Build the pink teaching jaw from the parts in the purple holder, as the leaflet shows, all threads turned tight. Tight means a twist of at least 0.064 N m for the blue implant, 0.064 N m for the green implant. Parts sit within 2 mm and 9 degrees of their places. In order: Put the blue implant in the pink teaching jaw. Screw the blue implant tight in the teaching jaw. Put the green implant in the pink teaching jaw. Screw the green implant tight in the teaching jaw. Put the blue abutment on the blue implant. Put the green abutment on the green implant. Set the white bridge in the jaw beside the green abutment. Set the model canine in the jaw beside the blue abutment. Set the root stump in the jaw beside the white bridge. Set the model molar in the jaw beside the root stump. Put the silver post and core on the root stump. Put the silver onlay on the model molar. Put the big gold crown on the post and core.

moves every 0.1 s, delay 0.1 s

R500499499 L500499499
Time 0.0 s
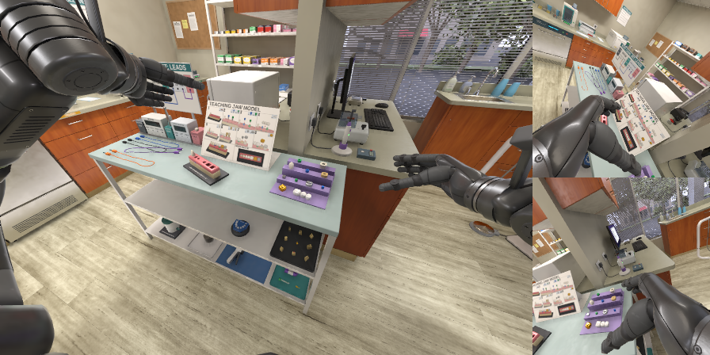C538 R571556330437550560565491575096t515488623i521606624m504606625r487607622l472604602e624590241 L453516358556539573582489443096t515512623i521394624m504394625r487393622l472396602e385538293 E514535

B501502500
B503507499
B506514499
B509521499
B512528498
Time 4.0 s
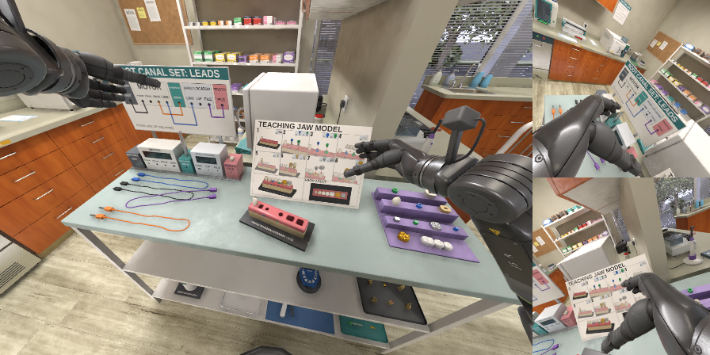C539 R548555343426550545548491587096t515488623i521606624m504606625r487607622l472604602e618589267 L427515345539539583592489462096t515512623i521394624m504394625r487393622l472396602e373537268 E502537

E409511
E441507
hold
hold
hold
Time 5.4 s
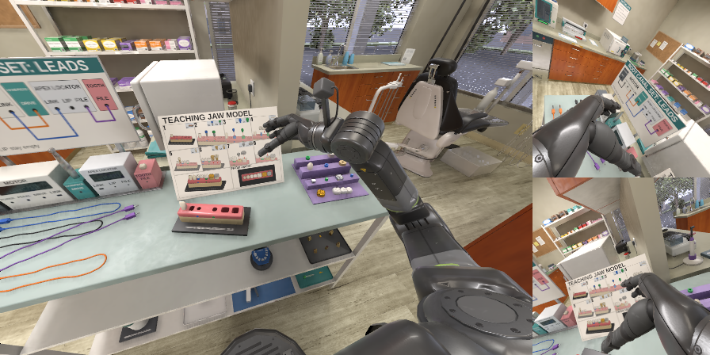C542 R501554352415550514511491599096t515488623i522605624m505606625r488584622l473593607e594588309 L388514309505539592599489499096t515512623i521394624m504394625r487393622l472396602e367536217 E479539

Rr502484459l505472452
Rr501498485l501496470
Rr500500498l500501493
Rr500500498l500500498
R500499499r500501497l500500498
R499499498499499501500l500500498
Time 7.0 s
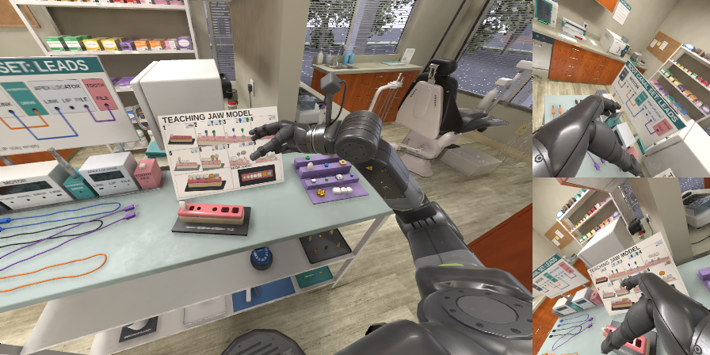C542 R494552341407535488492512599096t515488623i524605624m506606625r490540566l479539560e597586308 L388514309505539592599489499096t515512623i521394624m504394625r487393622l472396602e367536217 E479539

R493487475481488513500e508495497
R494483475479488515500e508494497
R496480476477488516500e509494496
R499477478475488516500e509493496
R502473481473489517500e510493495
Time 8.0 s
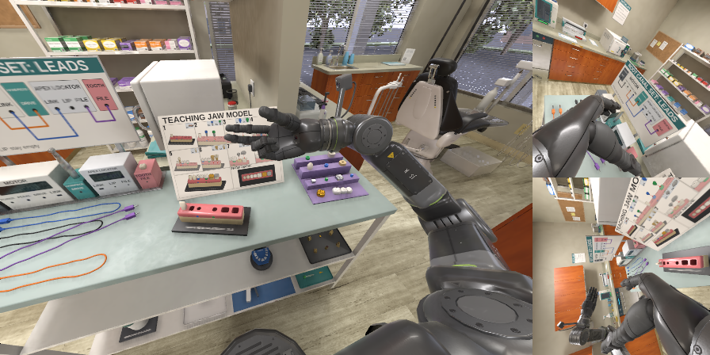C542 R493528321420457457440560552096t515488623i524605624m506606625r490540566l479539560e606579305 L388514309505539592599489499096t515512623i521394624m504394625r487393622l472396602e367537217 E479539

R517465515460494519500e509492494
R519467523458496519500e509491494
R521472530458497518500e510491493
R523478536456498518500e510491493
R523485541456499517500e508491494
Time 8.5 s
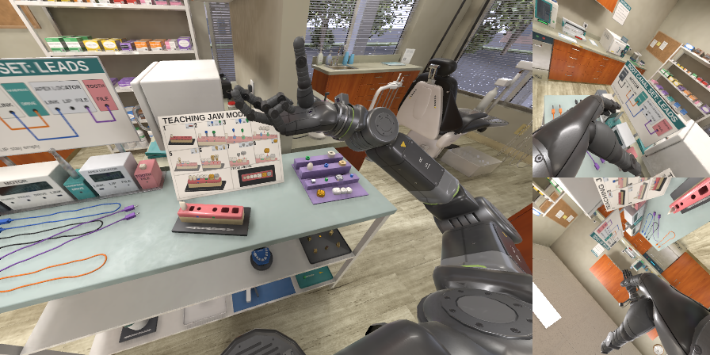C542 R502511331443418495418557505096t515488623i524605624m506606625r490540566l479539560e610575302 L388514309505539592599489499096t515512623i521394624m504394625r487393622l472396602e367537217 E479539

R524492545454500517500e509491493
R524499548454501517500e509491493
R525508550454502516500
R525516550454503515500
R528525551453506514500
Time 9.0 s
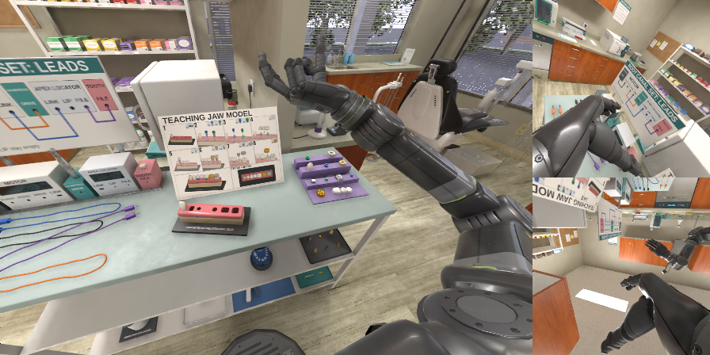C542 R514508355466426558406523474096t515488623i524605624m506606625r490540566l479539560e615570299 L388514309505539592599489499096t515512623i521394624m504394625r487393622l472396602e367537217 E479539

R531533552453508513500e508490493
R534541550454511512500
R538548547455512511500
R542553542455514510500e505492495
R545557536456515508500e505493495
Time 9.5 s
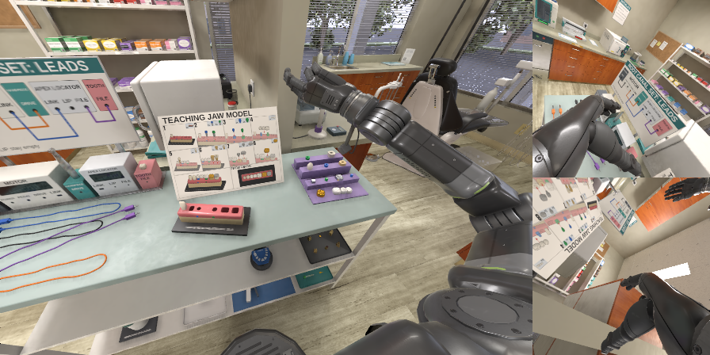C542 R531527382488485598402483486096t515488623i524605624m506606625r490540566l479539560e618565295 L388514309505539592599489499096t515512623i521394624m504394625r487393622l472396602e367537217 E479539

R546561527456516507500e503494497
R547559518457516506500e504492496
R545556508459514506500e504494495
R542551499461512506500
R538548491463511506500
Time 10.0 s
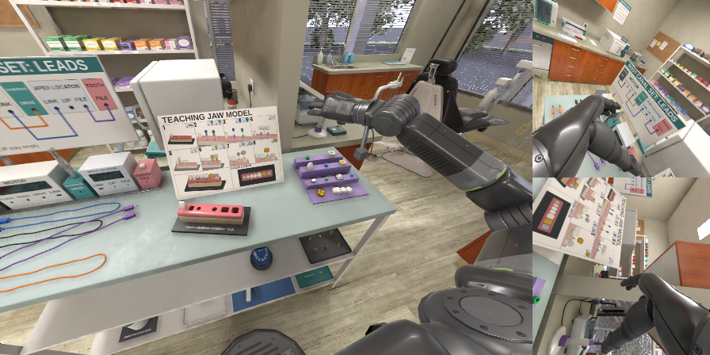C542 R554558393510553584407476526096t515488623i524605624m506606625r490540566l479539560e621561293 L388514309505539592599489499096t515512623i521394624m504394625r487393622l472396602e367536217 E479539

R533541485466509506500
R528533482469507505500
R524526479471505506500
R519520478474504506500
R516515478477503506500
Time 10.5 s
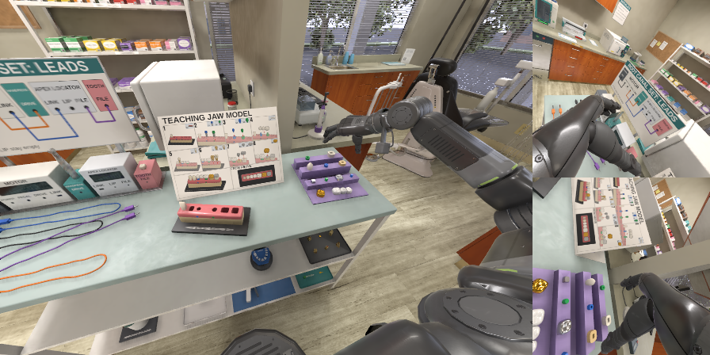C542 R570580385512591541414489550096t515488623i524605624m506606625r490540566l479539560e622559291 L388514309505539592599489499096t515512623i521394624m504394625r487393622l472396602e367537217 E479539

R513511480480502505500
R510507481482501505500
R507504484486501505500
R506502487489500504500
R505501490491500503500
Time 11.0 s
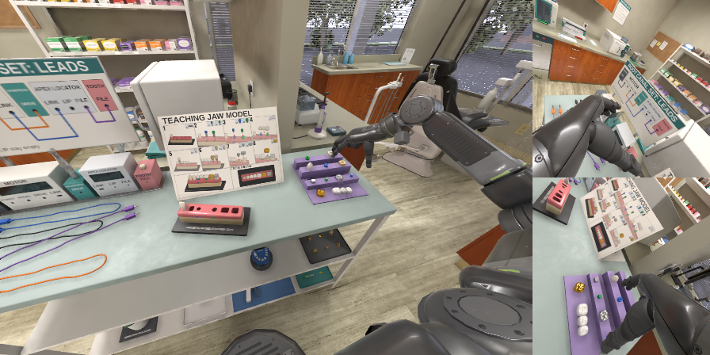C542 R575586375503600509416498554096t515488623i524605624m506606625r490540566l479539560e622558290 L387514309505539592599489499096t515512623i521394624m504394625r487393622l472396602e367537217 E479539

R503500492494500502500e501497499
Re501497499
R500499498499500500500
hold
hold
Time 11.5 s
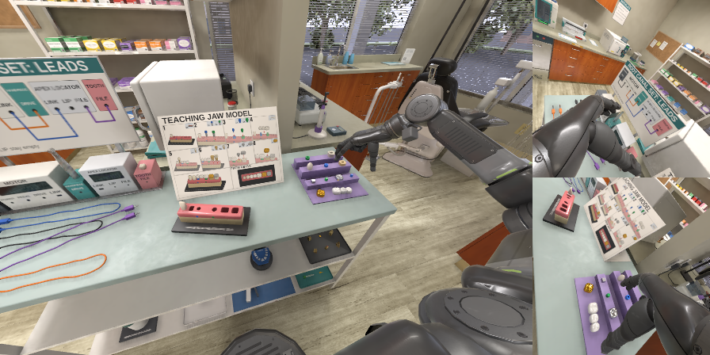C542 R577586371500600500416500555096t515488623i524605624m506606625r490540566l479539560e623557290 L388514309505539592599489499096t515512623i521394624m504394625r487393622l472396602e367537217 E479539

hold
hold
hold
R499498499
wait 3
R498499503t500504501i500493501m500496500 L501504498499502500500
R496499507t500509501i500488501m500491500 L502509496499504500500
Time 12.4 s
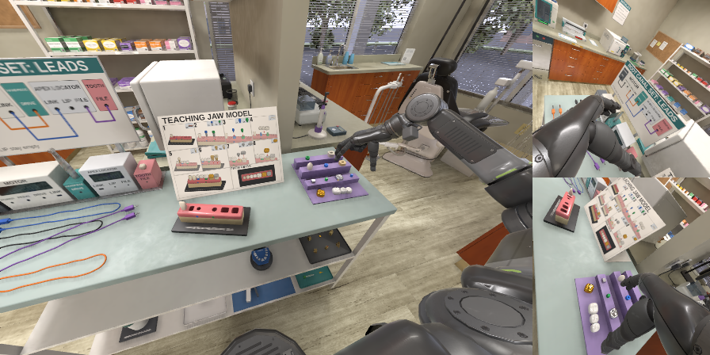C542 R577586371500600500416500554096t515488623i524605624m506606625r490540566l479539560e623557290 L388514309505539592599489499096t515512623i521394624m504394625r487393622l472396602e367536217 E479539

R495499510t500511501i500486501m500488500 L502513495498506501500
R495500510t500513500i500488500m500488500 L502514494498506501500
R495500511t500512500i500489500m500488500 L503517493497508501500
R495500512t500513500i500489500m500488500 L505520492497509501500
R494500514t500514500i500489500m500488500 L505523491496510502500
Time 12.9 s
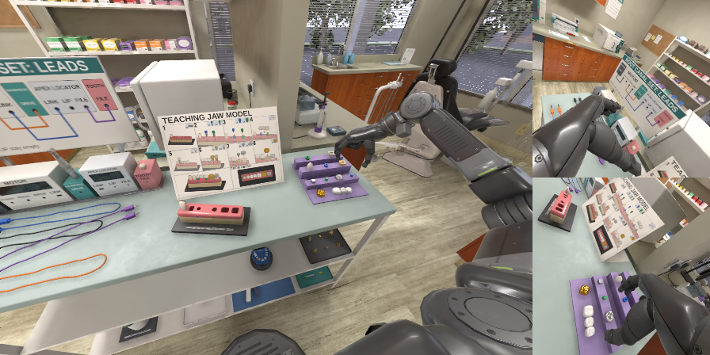C542 R575586375500600500416500555071t515503624i524587626m506591625r490540566l479539560e619561295 L389520307513542590599490491096t515512623i521394624m504394625r487393622l472396602e366540211 E479539

R493500516t500513500i500488500m500488500 L505523491496510502500
R492500517t500511500i500488500m501488500 L505524491496510502500
R492500518t500509500i500494500m501488500 L506524491496511502500
R492501518t500507500i500495500m500495500 L506524491496511502500
R493502519t500502500m500496500 L506524491496511502500
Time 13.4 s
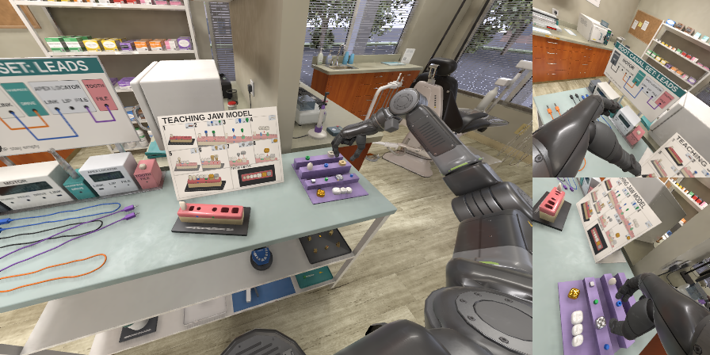C542 R572586383500600500416500554036t515521624i524570626m507572625r490540566l479539560e612565303 L393532303526548584596492475096t515512623i521394624m504394625r487393622l472396602e366545199 E479539

R492503519i500499500m500499500 L506524491496510502500
R492503519t500503499i500497499m500496499l500500499 L506524491497510502500
R492503519t500502500i500499500m500499500l500500499 L506524491497510503500
R493503518t500503499i500498499m500498499 L506524491497511503500
R494506514t500507499i499497499m500497499r500501498l500501498 L506524491496511503500
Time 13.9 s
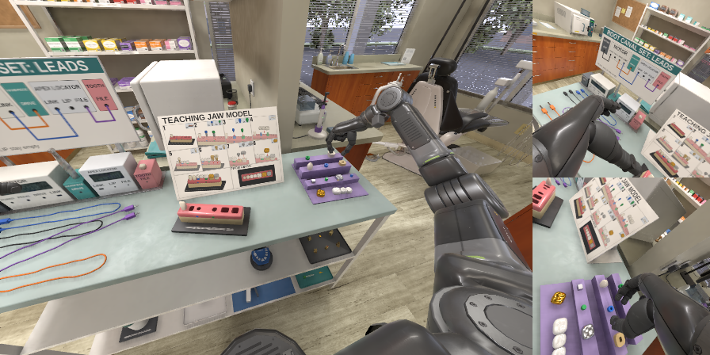C542 R569588392500600500416500554027t515526624i524567625m506567625r490540566l479539559e603566311 L397544298537554575591494459096t515512623i521394624m504394625r487393622l472396602e369548187 E479539

R496510510t500500501i500501500m500501500r500501500l500500501 L506524491497511503500
R497512507t500498501r500500501 L507524491497510503500
R498512506m500502501l500500501 L506524491497510503500
R498512506 L506524491497510503500
R498512505 L507525491497510503500
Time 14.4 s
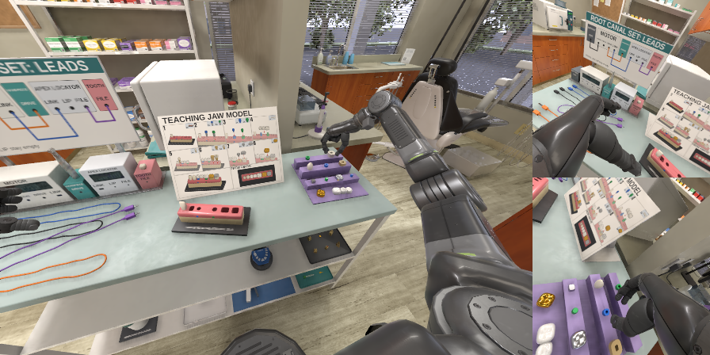C542 R567593398500600500416500554027t515526625i524567625m506568625r490540566l478539560e599567315 L400556294547560565582496444096t515512623i521394624m504394625r487393622l472396602e372549177 E479539

R499510503e500501500 L507524491498510503500e506503487
R499510501 L507524491498511504500
R500509500 L506523492498511504500
R500509499 L506523492498510504500
R500508499 L506522492498509503500
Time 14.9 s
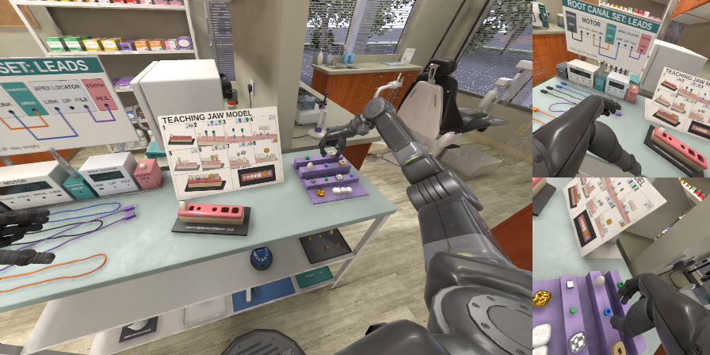C542 R566598399500600500416500555028t515525625i524568625m506568625r490540566l478539559e598568315 L404568289554566553571498430096t515512623i521394624m504394625r487393622l472396602e375549171 E479539

R500508500 L506521493498508503500
R500508500 L506518494498507503500
R500507500 L504515495499506502500
R499506500 L503511496499505502500
R499506500 L502509496499504502500
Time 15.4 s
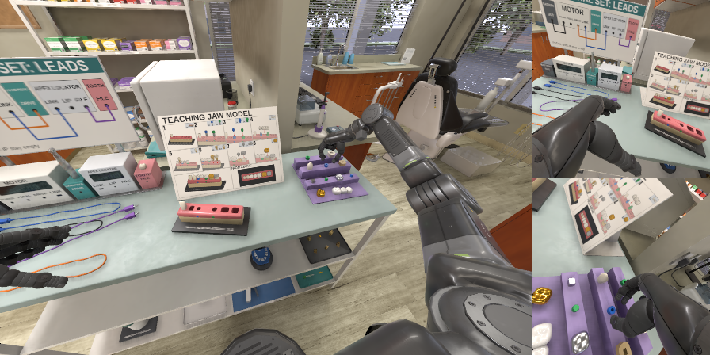C542 R566603399500600500416500555028t515525625i524568625m506568625r490540566l478539559e598570314 L407578286557570544561500421096t515512623i521394624m504394625r487393622l472396602e377549168 E479539

L502506498
R500502500 L501503499500501500500
L500500500
hold
hold
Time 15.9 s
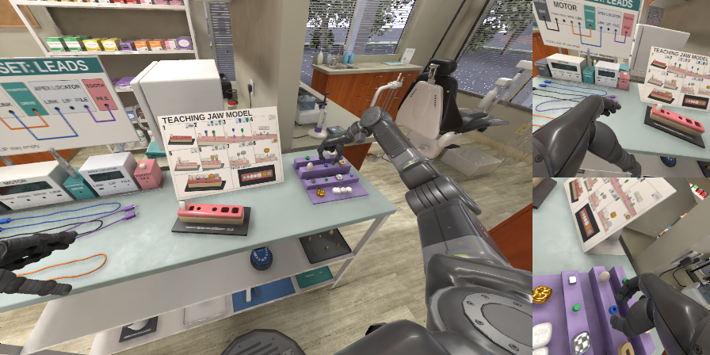C542 R566605399500600500416500555028t515525625i524568625m506568625r490540566l478539559e598571314 L408581285557571541558500419096t515512623i521394624m504394625r487393622l472396602e377548168 E479539

R499504500
R499509500
R499512500
R499510500
R499507500
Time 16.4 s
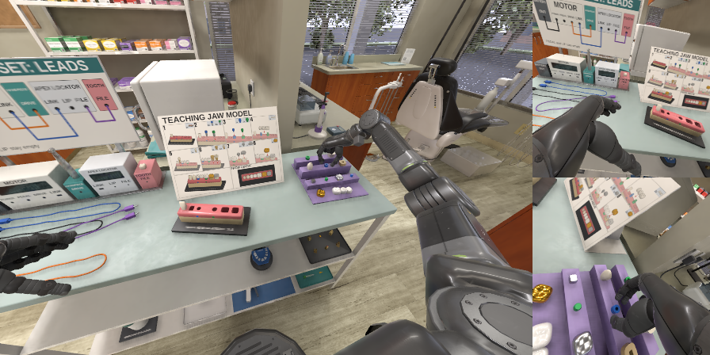C542 R566607399500600500416500555028t515525625i524568625m506568625r490540566l478539559e598572314 L408581285557571541558500419096t515512623i521394624m504394625r487393622l472396602e377548168 E479539

hold
R500500500
Rt500504500i500498500m500497500
Rt500506500i500496500m500495500
Ri500495500m500495500
Rt500506500i500495500m500495500
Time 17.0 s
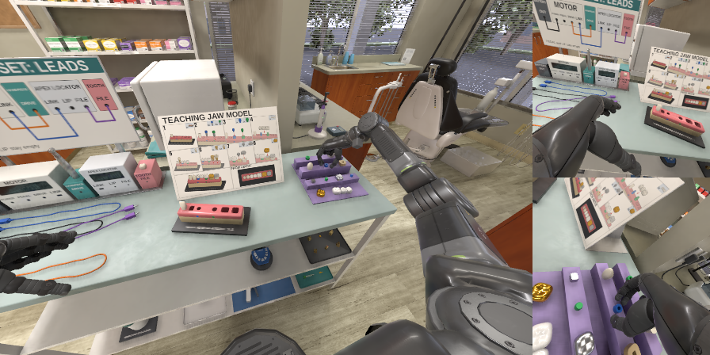C542 R566609399500600500416500555024t515527625i524566625m506565625r490540566l478539559e598573314 L408581285557571541558500419096t515512623i521394624m504394625r487393622l472396602e377548168 E479539

Rt500506500i500495500m500495500
Rt500503500i500497500m500498500
Rt500506498i499497499m500497499r500500499
Rt501512497i499495499m500495498r500500497l501500498
Rt501514495i499494498m499493497
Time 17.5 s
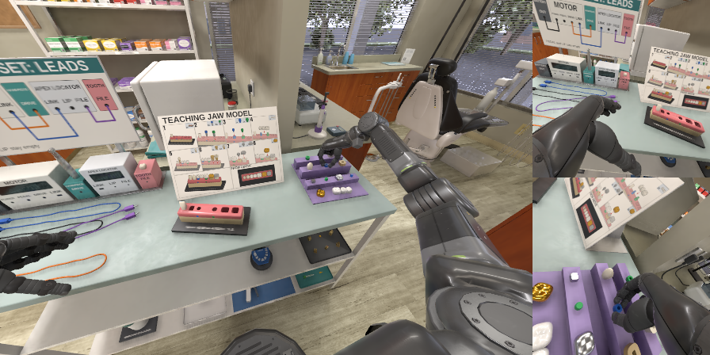C542 R566609399500600500416500555013t515533625i524560625m506560625r490540566l478539559e598573314 L408581285557571541558500419096t515512623i521394624m504394625r487393622l472396602e377548168 E479539

Rt501513496r500500497l501501497
Rt501512496r500500497
Rt501511497m500494498r500500497l501500498
Ri499494498r500500497l500500498
Rt500511497r500500497l500500498
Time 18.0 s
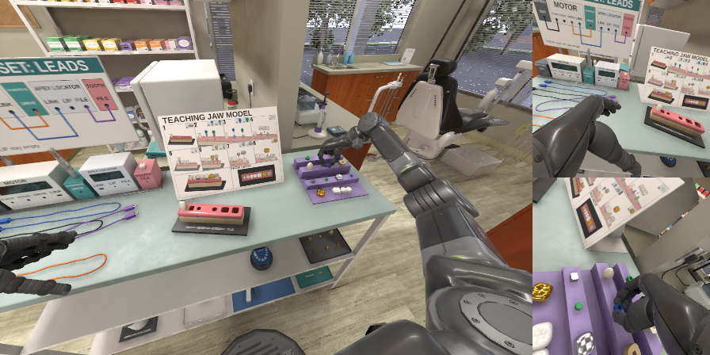C542 R566609399500600500416500555008t516536624i524559625m506558625r490540562l479540556e598573314 L408581285557571541558500419096t515512623i521394624m504394625r487393622l472396602e377548168 E479539

R500494500
R500482500t499509497i499495498m500495498r500501497l500501498
R499467500t499507498i499496499m500496499l500501498
R497456498500499500500t499506498m500497499
R492452491499496501500t499506498i499497499r499501499l500501498
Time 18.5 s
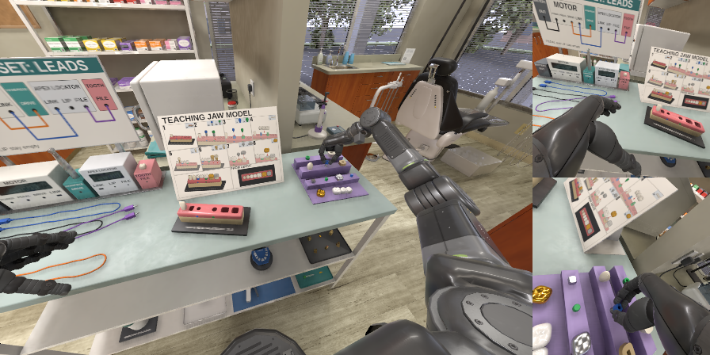C542 R566603399500600500416500555009t516535624i524558625m506558625r490541558l479541553e598571314 L408581285557571541558500419096t515512623i521394624m504394625r487393622l472396602e377548168 E479539

R485453482497492502500t499505498r499502499l500500499
R477462474494488503500i499497499
R472474470491486504500t499505499r500501501l500499501e495492505
R469487468488485505500t500507498r500500501e493497505
R470496467487484505500t500509498i499496499m500496498l501500500
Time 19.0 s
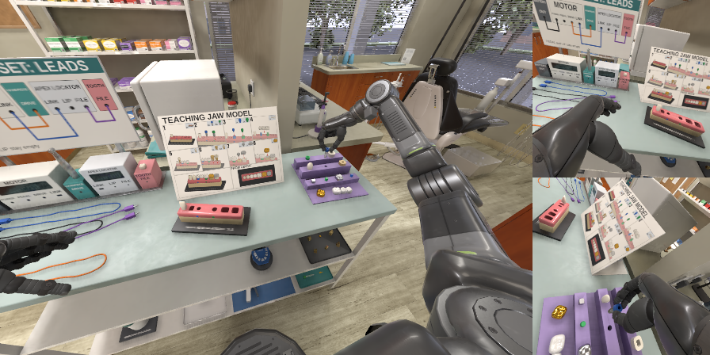C542 R558584390497600494409500542010t515534624i523559625m506558625r490542557l478541551e597565317 L408581285557571541558500419096t515512623i521394624m504394625r487393622l472396602e377548168 E479539

R469499467486484505500r500501499
R469500468485484504500t499507498l500501499
R469500469485484503500t499506498i500496499
R468501469485484502500t499505498i500497499m500497499
R467501469485484502500m500498499r500499500l501500501e483500509
